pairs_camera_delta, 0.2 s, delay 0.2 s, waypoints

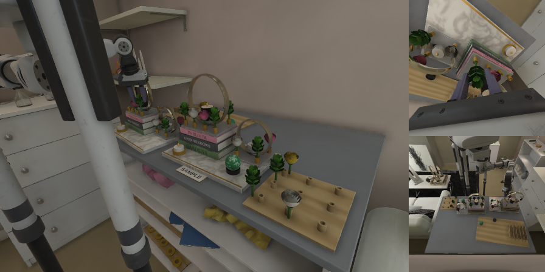R -283 -161 879, 8 78 62, -100 4 7, 36. Base. Camera 351, -7 -92 -39

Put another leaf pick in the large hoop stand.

position x=+0 y=+5 z=+2 rotation rx=+0.1 ry=-0.4 rz=-0.1 grip=-3 | base forward=+0 left=+0 turn_left=+0.0
